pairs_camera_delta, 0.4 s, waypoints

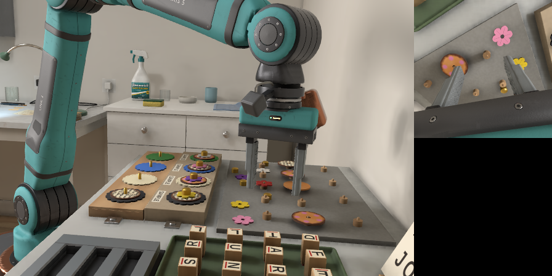R 104 71 628, -4 98 21, -93 -11 35, 60. Camera 264, 3 -98 -21

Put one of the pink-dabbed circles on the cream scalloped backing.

position x=+54 y=+31 z=-7 rotation rx=+0.0 ry=-0.1 rz=-0.2
